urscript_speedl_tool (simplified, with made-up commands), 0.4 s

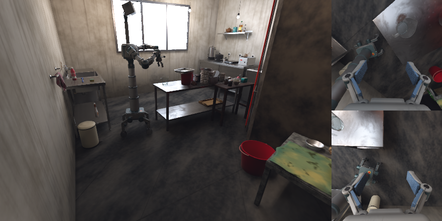R -71 369 2419, 22 97 13, 52 -1 -86, 96. L -156 347 2870, 1 100 0, 99 -1 -17, 95. Base. Camera 1537, 0 40 91, 100 0 0

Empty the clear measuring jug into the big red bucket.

right: speedl(in_tool([0.000, 0.001, 0.000, 0.00, 0.00, 0.00]), a=5)
right: rq_move(0)
left: speedl(in_tool([-0.001, 0.001, 0.000, 0.00, 0.00, 0.00]), a=5)
left: rq_move(4)
set_base([-0.038, 0.024, 0.208])
